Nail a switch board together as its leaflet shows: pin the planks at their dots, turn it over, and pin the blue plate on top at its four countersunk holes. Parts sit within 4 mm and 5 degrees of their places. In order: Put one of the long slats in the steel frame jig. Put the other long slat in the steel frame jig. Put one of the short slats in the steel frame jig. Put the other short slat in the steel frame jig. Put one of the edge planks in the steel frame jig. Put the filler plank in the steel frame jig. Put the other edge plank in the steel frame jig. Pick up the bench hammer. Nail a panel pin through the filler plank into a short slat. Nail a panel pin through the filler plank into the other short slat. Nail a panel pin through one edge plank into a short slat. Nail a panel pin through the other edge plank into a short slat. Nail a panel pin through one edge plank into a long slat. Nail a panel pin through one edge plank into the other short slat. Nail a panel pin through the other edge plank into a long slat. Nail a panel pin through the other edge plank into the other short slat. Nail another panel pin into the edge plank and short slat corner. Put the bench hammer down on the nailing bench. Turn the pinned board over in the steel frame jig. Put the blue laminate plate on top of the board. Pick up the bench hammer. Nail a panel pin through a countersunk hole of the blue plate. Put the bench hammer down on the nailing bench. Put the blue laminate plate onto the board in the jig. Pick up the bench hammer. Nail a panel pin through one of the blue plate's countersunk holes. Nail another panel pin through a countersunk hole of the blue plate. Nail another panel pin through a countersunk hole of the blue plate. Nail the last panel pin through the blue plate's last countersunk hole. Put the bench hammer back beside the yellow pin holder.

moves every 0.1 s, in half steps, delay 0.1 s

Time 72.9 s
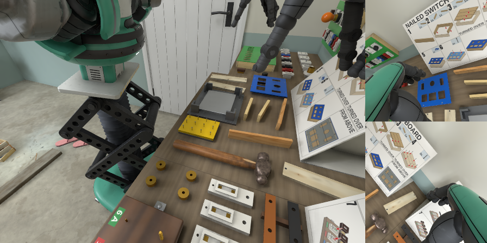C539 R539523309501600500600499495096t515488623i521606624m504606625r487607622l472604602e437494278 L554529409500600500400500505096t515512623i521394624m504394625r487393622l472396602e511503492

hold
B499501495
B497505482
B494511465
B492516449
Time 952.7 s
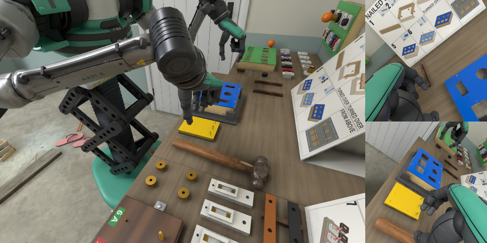C539 R504563336503600505547494588039t515520625i524575626m506573626r490540567l479539560e413533307 L544560422500600500408500539026t515482624i515425625m506457574r490459566l479461560e492568487

Rt500472497i498523498m498527500r497543553l496526546
Rt500481496i498517496m498522498r496567536l492561536
Rm499514498r500548514l492560514
Rr501522500l497534497
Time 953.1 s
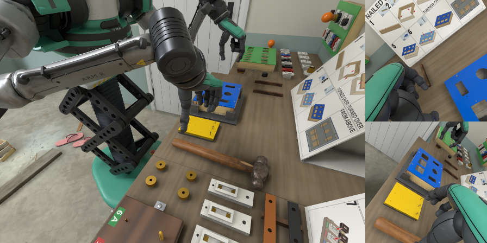C539 R504563336503600505547494588096t515490623i521603625m504603626r487591624l474580610e413533307 L544560422500600500408500539026t515482624i515425625m506457574r490459566l479461560e492568487

Rr501509498l500512495
Rt500504501i500498501m500499500r500503499l501502499
R500506500t500511502i500488502m500493500r500495499l500496502
R500516500t500516501i500483501m500488499r500489500
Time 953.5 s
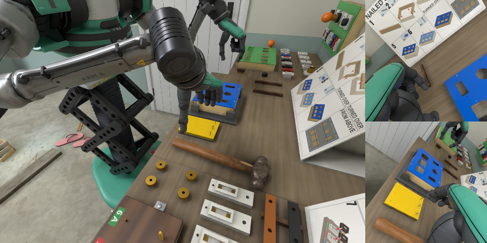C539 R504563336503600505547494588096t515491623i521604624m504606626r488603622l472601604e413533307 L544560422500600500408500539026t515482624i515425625m506457574r490459566l479461560e492568487

R500530500t500514500m500489499r500489500l500493503
R500540500t500510500i500490500m500488500r500488500l500493503
R500546500t500511500i500489500m500487501r500488500l500489502
R499550502498500499500i500489500m500488500r500488500l500490501
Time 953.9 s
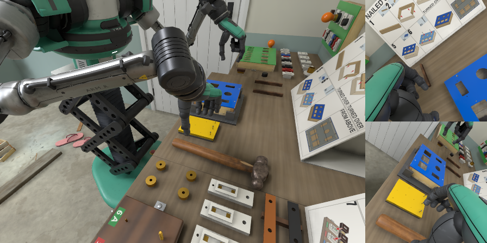C539 R504570336503600505547494588066t515507624i521586625m504590625r488588622l472591608e412535307 L544560422500600500408500539026t515482624i515425625m506457574r490459566l479461560e492568487

R499550502i500495500m500488500r500495500l500493500
R499546502t500503500i500497500m500495500r500495500l500495500
R500538500t500503500m500496500l500496500
R500532500t500500499m500499500
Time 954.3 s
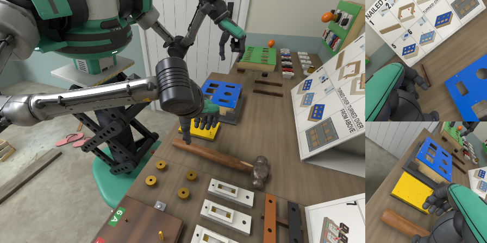C539 R504579336503600504547495588048t515515624i521577625m504578625r488579622l472581609e411538308 L544560422500600500408500539026t515482624i515425625m506457574r490459566l479461560e492568487

R500524500t500508499i500495499m500497499
R499520502t499500500i500499500m500499500
Rt500500501i500501500
R500504500
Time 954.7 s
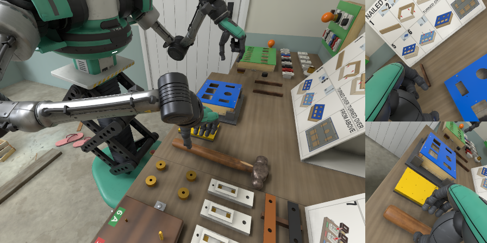C539 R504585336503600504547495588041t515519624i521575625m504576625r488577622l472579609e411539309 L544560422500600500408500539026t515482624i515425625m506457574r490459566l479461560e492568487

hold
hold
R500518500
R500534500
R498544499
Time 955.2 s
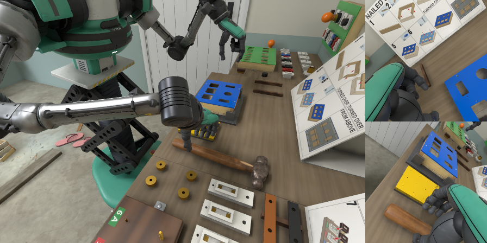C539 R504587336503600504547495588044t515517625i521576625m504576625r488577622l472579609e411540309 L544560422500600500408500539026t515482624i515425625m506457574r490459566l479461560e492568487

R498536499e498506504
R500522500e499500502
hold
R500500500501500498500
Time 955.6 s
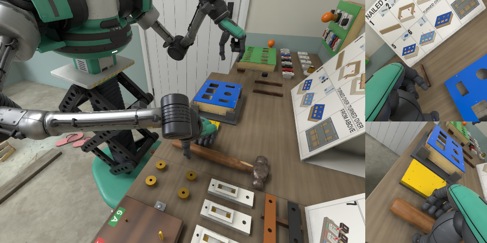C539 R504593336503600504547495588044t515517625i521576625m504576625r488577622l472579609e411542310 L544560422500600500408500539026t515482624i515425625m506457574r490459566l479461560e492568487

hold
hold
Rt500507499i500495500m500494500r500494500l500494500
Rt500512499i500489500m500489500r500489500l500488500
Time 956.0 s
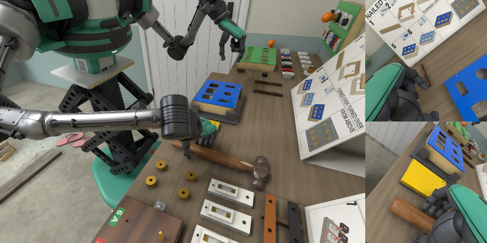C539 R504593336504600505547494588044t515517625i521576625m504576625r488577622l472579609e411542310 L544560422500600500408500539026t515482624i515425625m506457574r490459566l479461560e492568487

Rt500512500i500489500m500488500r500488500l500487500
Rt500501500i501500500m500499500r500494500l500495500
Rt500504499i500500499m500500499r500497500l500499500
Rt501510497i500497499m500499499r500498499
